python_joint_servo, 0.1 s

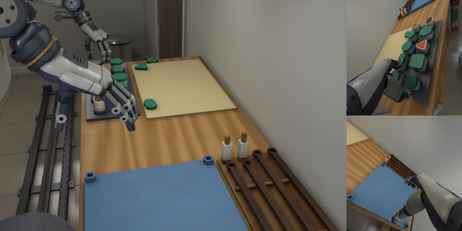R joints 54 116 -37 131 -81 61 -154, 370 -414 274, 0 0 -100, 100 0 0, 96, tips 15 -12 123, 21 106 124, 4 106 125, -13 107 122, -28 104 102. L joints 79 104 -93 121 108 -45 -39, 376 401 80, 0 0 -100, -71 71 0, 60, tips 15 -9 124, 24 -85 126, 6 -84 125, -10 -41 64, -21 -39 59. Torso joints 618. Base. Camera 396 -931 582, 18 84 -51, 98 -21 -1
right.servo_j([0.950, 2.026, -0.645, 2.282, -1.412, 1.067, -2.685])
right.gripper.move(0.096)
right.move_thumb(0.015, -0.012, 0.123)
right.move_index(0.021, 0.106, 0.124)
right.move_middle(0.004, 0.106, 0.125)
right.move_ring(-0.013, 0.107, 0.122)
right.move_little(-0.028, 0.104, 0.102)
left.servo_j([1.375, 1.809, -1.621, 2.106, 1.886, -0.791, -0.682])
left.gripper.move(0.060)
left.move_thumb(0.015, -0.009, 0.124)
left.move_index(0.024, -0.085, 0.126)
left.move_middle(0.006, -0.084, 0.125)
left.move_ring(-0.010, -0.041, 0.064)
left.move_little(-0.021, -0.039, 0.059)
torso.move(0.618)
base.move(0.000, 0.000, 0.000)

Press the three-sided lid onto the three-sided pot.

right.servo_j([0.947, 2.023, -0.642, 2.282, -1.415, 1.069, -2.682])
left.servo_j([1.395, 1.683, -1.560, 1.974, 1.922, -0.871, -0.689])
left.gripper.move(0.063)
left.move_thumb(0.015, -0.007, 0.124)
left.move_index(0.024, -0.087, 0.126)
left.move_middle(0.006, -0.086, 0.125)
left.move_ring(-0.010, -0.041, 0.065)
base.move(0.000, 0.000, -0.001)
